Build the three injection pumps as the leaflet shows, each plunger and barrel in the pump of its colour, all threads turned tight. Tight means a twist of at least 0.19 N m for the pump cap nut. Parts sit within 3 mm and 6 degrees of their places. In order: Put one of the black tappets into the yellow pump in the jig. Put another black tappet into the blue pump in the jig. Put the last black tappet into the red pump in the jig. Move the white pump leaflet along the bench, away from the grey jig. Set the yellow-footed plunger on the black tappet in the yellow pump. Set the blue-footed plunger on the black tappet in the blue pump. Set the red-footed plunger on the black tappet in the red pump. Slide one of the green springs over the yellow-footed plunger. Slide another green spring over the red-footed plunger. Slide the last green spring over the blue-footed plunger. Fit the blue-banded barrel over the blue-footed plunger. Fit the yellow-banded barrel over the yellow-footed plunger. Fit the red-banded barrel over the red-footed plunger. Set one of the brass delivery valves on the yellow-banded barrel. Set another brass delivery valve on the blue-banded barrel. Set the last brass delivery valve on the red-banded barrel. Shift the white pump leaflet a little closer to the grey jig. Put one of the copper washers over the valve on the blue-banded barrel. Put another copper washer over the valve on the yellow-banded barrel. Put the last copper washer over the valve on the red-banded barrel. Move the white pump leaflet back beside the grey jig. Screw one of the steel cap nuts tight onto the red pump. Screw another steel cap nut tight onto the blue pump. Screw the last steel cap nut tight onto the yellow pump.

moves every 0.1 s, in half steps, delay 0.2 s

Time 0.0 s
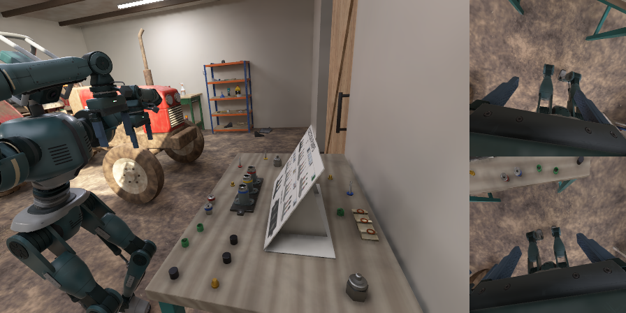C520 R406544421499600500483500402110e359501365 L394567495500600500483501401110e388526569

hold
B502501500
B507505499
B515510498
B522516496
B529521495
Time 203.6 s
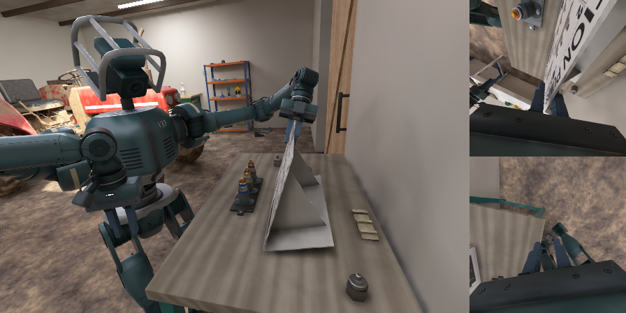C520 R429584360500600500401500484025e362522328 L539557420465583458593526474013e529545504

L523506494
L544512486500500500504
L553520483
L554524485500500500503
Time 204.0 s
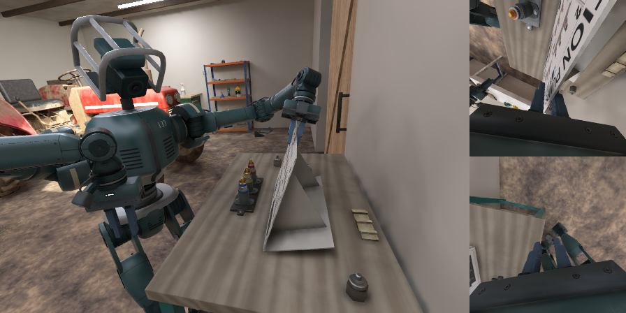C520 R429584360500600500401500484025e362522328 L545559418465584458593526474017e530545501

L550526486
L546524487
L531516492
hold
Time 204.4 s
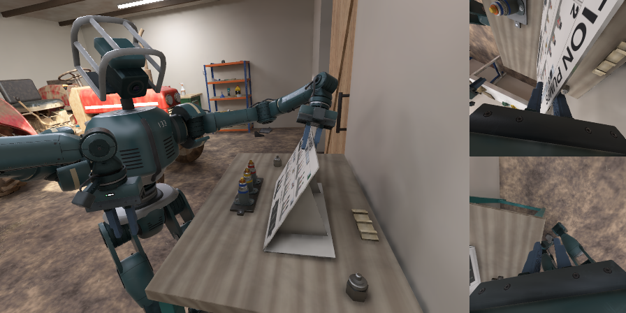C520 R429584360500600500401500484025e362522328 L555564415464583458593527474020e531546494

hold
hold
L500500500499500498535
hold
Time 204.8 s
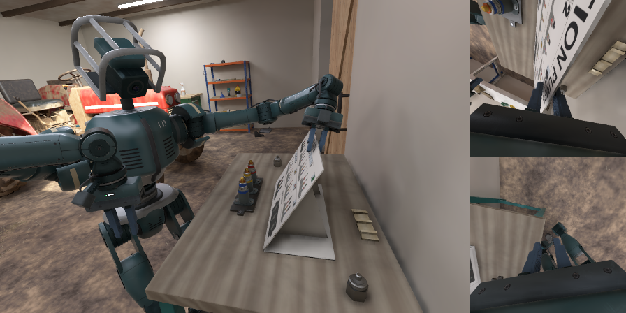C520 R429584360500600500401500484025e362522328 L556564415465584458593526474020e531546493

L500500500500500500500
hold
hold
hold
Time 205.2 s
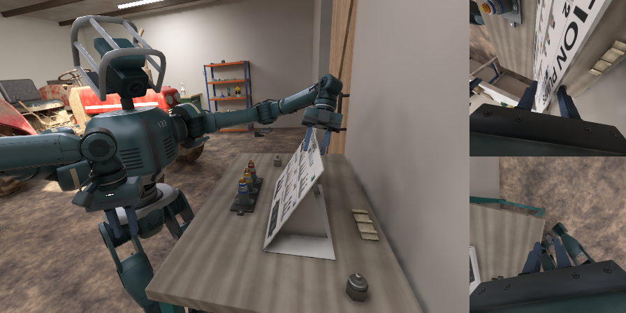C520 R429584360500600500401500484025e362522328 L556565415465584458593526474049e531546493

L500498500
L506486507
L512472513
L518456520
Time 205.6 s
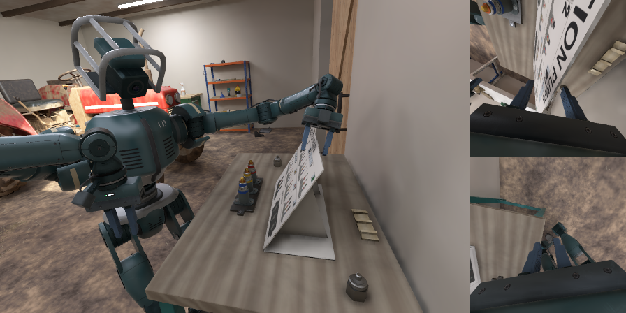C520 R429584360500600500401500484025e362522328 L556563416465584458593526474055e531546493

L521448523
L515450517502500499500
L502456508505500496500
L478462512513502488500
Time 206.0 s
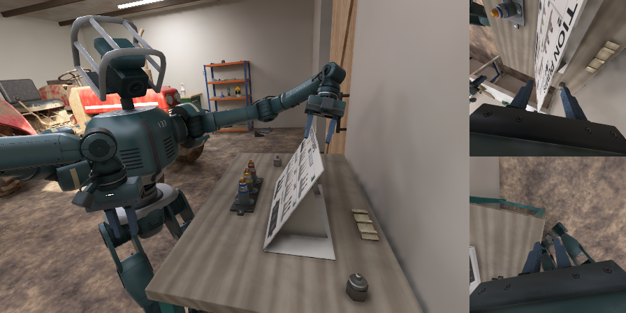C520 R429584360500600500401500484025e362522328 L560553420465584458593526474055e532542491

L457468524519502480500e494474522
L441492533523504477500
L431520536525504479500
L433542535525504479500
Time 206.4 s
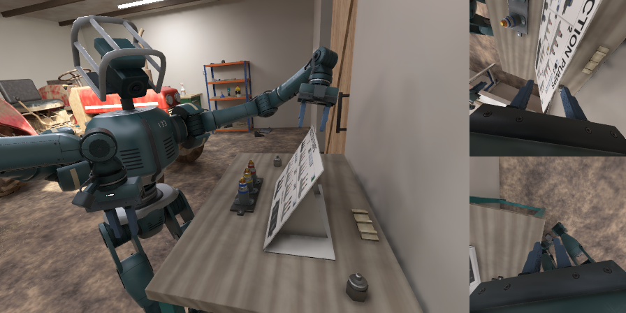C520 R429584360500600500401500484025e362522328 L552547424475592470595517475055e530537494

L437552534525504479500
L444560532525504479500
L452562530523504479500
L468554521520504484500
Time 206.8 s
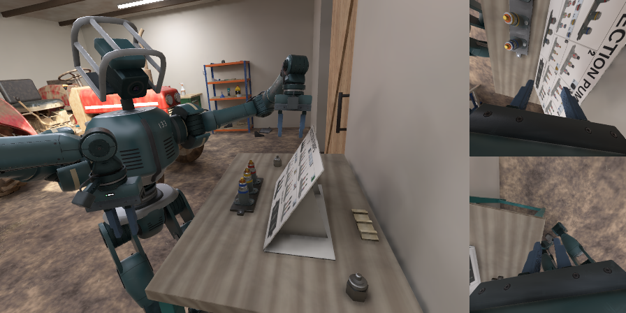C520 R429584360500600500401500484025e362522328 L537560432493599491597504475055e529540502

L482540511514504490500
L495522504507502494500
hold
hold
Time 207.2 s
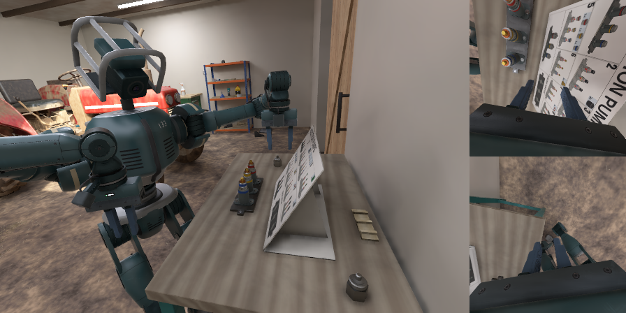C520 R429584360500600500401500484025e362522328 L534567434501600500596499473055e528542504

hold
B498502505
B494508518
B487517536
B481524552
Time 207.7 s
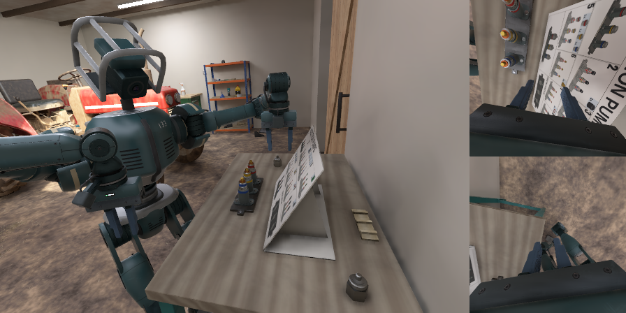C520 R430584361500600500401500483025e365522329 L534567436501600500597499474055e528542508

B478527560
B478526560
B481522552
B487516537
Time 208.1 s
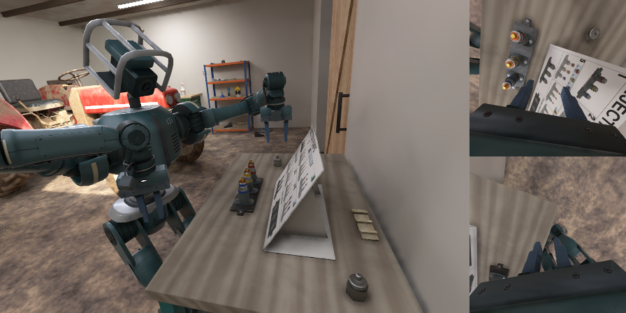C520 R446584381500600500406500466025e386522337 L536567474501600500600499492055e517542541

B494508519
B504502512
B515501522
B526503540
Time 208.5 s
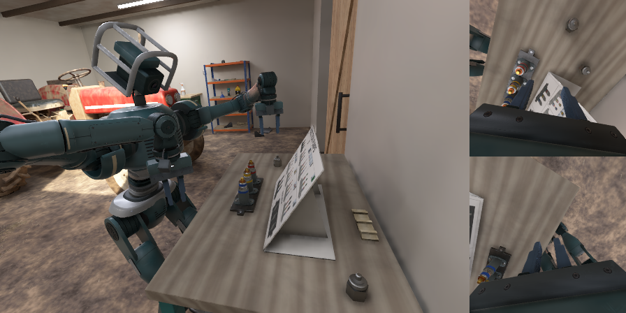C520 R452584391500600500409500459025e397522342 L534567490501600499600499499055e511542555

B534506554
L502502501 B537507560
B536507558
B529505549
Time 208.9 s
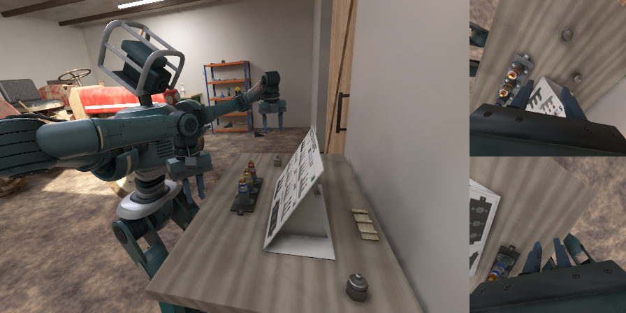C520 R476584393500600500416500446025e427522337 L543567503501600500599499514055e510542565

B520504534
B508502515
hold
hold
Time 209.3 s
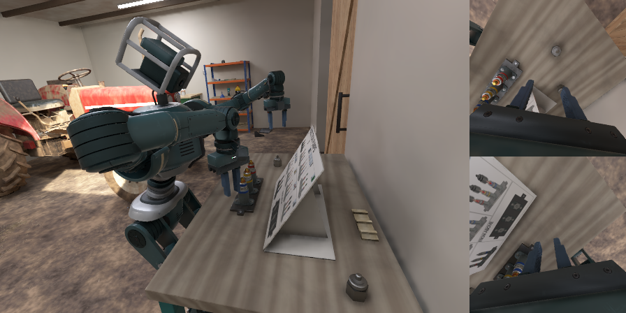C520 R493584397499600500422499437025e450522337 L548567514501600500597500524055e508542572

hold
hold
hold
hold
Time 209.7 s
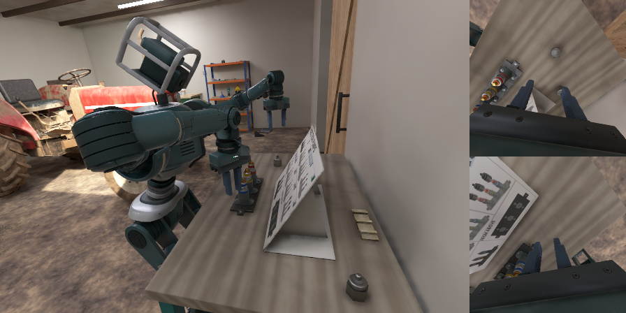C520 R492584397500600500422500437025e449522337 L547567514501600500597499524055e508542572

L501508512500488500507
L503518526500478500500
L505528534500470500500
L505534534500466500500
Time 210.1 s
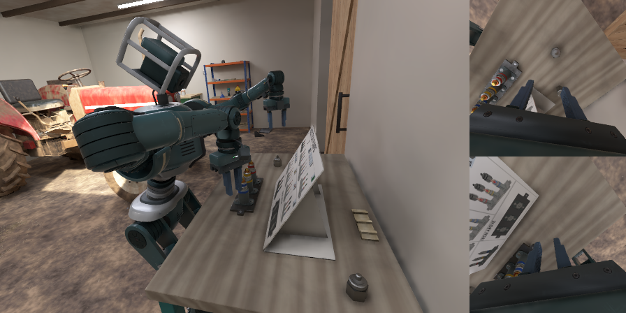C520 R492584397500600500422500437025e449522337 L547568515501600500596499530059e506543573

L504540530500464500500
L504542528500464500500
L504544524500466500500
L503546520498466501500
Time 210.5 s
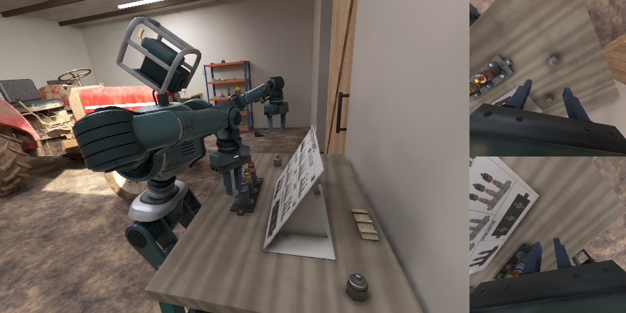C520 R492584397500600500422500437025e449522337 L548576522501600500585499552062e501545578

L500548516500464500500
L501548512500464500500
L500548508500466500500
L500548508500466500500
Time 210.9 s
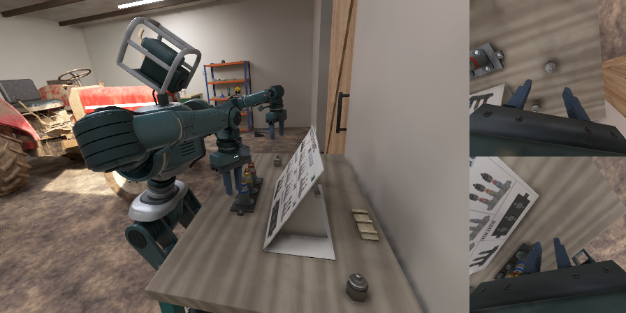C520 R492584397500600500422500437025e449522337 L549587527500600500566500575062e497548580

L500548506498466501500
L501550504498468501500
L500546500500476500500
L500538500500484500500
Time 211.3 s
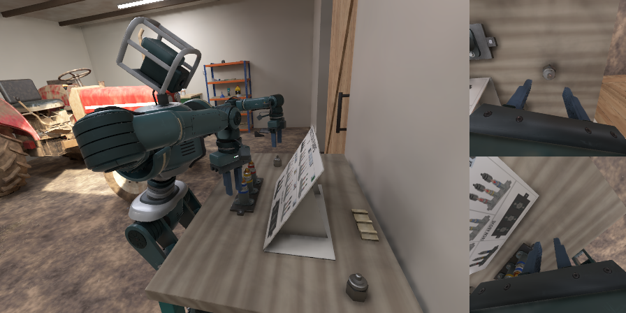C520 R492584397500600500422500437025e449522337 L549598528500600500545500589062e495550581

L500520500
L500506500
hold
hold
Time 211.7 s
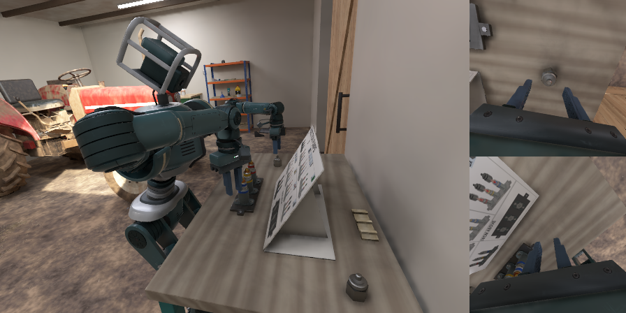C520 R492584397500600500422500437025e449522337 L549603528500600500539500592062e495551581

L501514502500498500500
L503530503500496500500
L503550503500496500500
L501560502500496500500
L501556502
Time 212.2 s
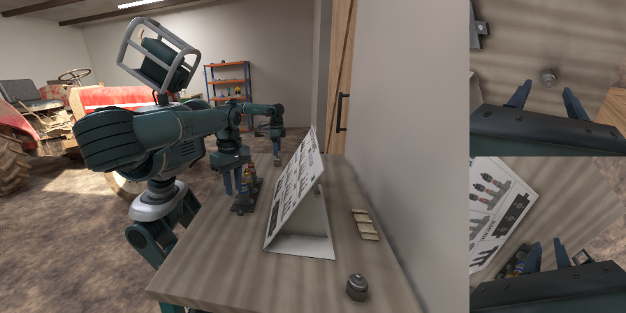C520 R492584397500600500422500437025e449522337 L549609529500600500537500593062e495552581

L500542500
L500530500
L500522500
L500512500
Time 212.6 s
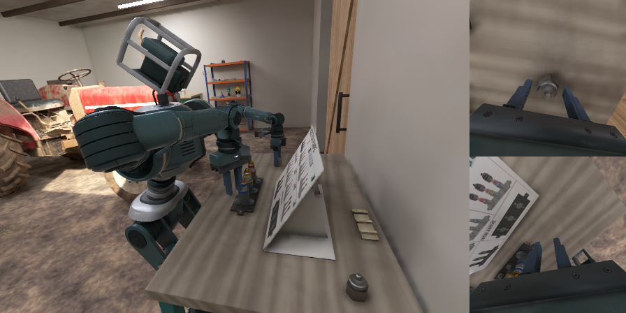C520 R492584397500600500422500437025e449522337 L549618529500600500536500593062e496554581

L500504500
hold
L500500500500500500471
hold
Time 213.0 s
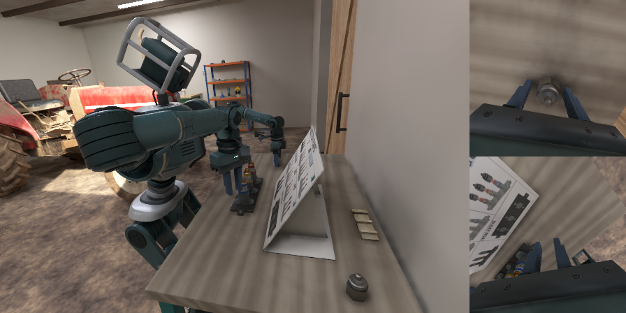C520 R492584397500600500422500437025e449522337 L549621529500600500536500593062e496554581

hold
hold
hold
hold
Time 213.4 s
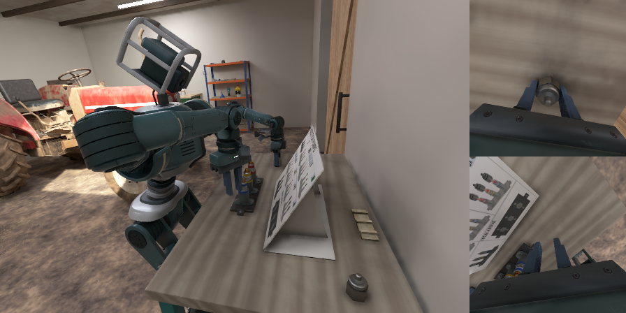C520 R492584397500600500422500437025e449522337 L550621529500600500536500593038e496554581

R499490496500504500537 L500490500
R495470489500510500500 L500472500
R496446476500518500500 L496448495501494498500
R502422460500528500500 L491424488501486498500
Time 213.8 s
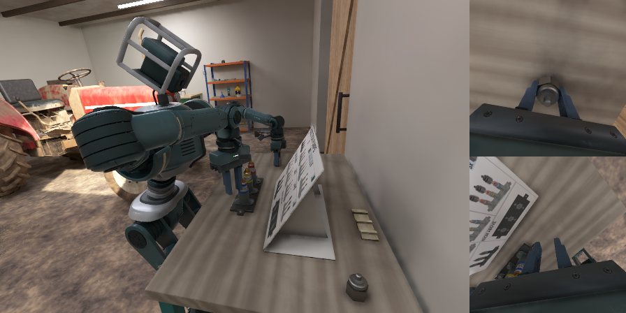C520 R492581396500600500420500440036e448521336 L550618529500600500536500593038e495553581

R514414444500534500500 L482414478500482500500
R529420432500536500500e473486499 L472414466501482502500e507480496
R546434425500538500500e486486504 L460422453501482502500
R559448421500538500500e504488507 L451430443500480500500
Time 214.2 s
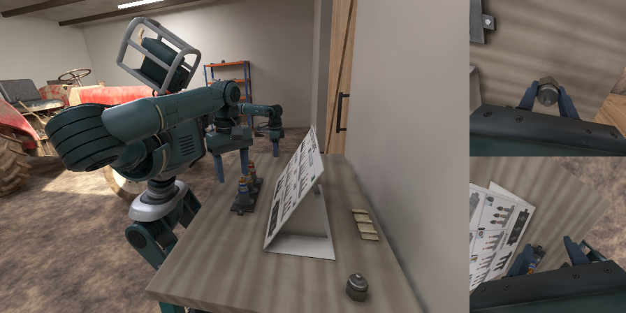C520 R496563383500600500407500463062e440519335 L545599523501600501523499597038e496550581

R569464419500536500500e519490509 L445442436498480501500
R577476419498536501500 L442452431499480502500
R582492420498536499500 L439462428501480502500
R585504423498536499500 L438470426500480500500
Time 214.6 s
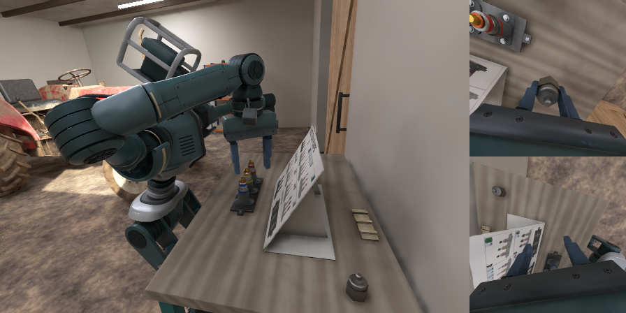C520 R511555366499600501400499490062e444517337 L533587509500600500508500600038e501547578

R588518426499536498500 L436476424498480501500
R587530432499536498500 L434482425499480502500e553480444
R586544437498538499500e566508528 L436492424499480502500e554478440
R586556443498538499500 L438506426499482502500e552482434
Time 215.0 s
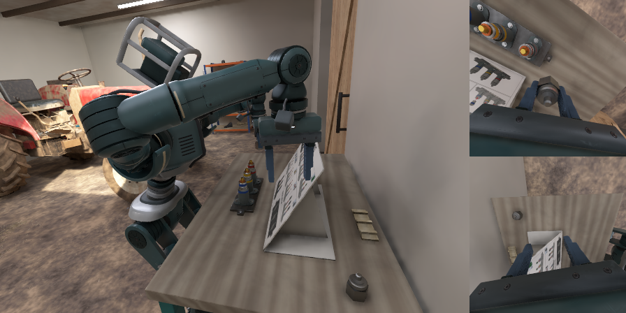C520 R527558353500600501401499514062e455518341 L521583495501600501496499600038e512544568

R580568453498536499500 L451520443499486502500
R577582462498536499500 L473530468498492501500
R567592473499536498500 L491528490498496501500
R560600486499536498500
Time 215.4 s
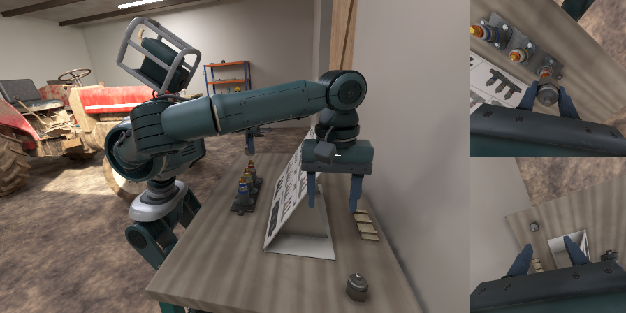C520 R546574342499600500410499544062e470523348 L511587483500600500485500599038e521543557

R550606494499536498500 L500502500
R540610503499536498500
R527598509499528498500
R517574510498518501500 L500500500
